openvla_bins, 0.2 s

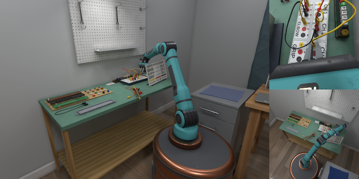R 78 -195 1807, -32 91 -27, -86 -16 49, 10. Base. Camera 1252, -2 -94 -34

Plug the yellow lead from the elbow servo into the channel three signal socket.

128 129 129 128 130 128 0 128 128 128
